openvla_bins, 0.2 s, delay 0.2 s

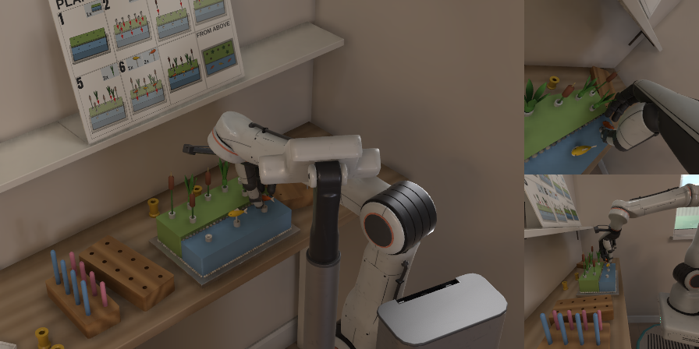R 0 42 1967, 13 78 62, 32 -62 72, 29, tips 21 41 177, 34 91 178, 9 92 178, -14 57 94, -31 55 85. Base. Camera 1292, 0 -81 -58

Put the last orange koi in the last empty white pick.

144 114 126 127 124 124 54 128 128 128 128 128 128 128 128 128 128 128 128 128 128 128 128 128 128
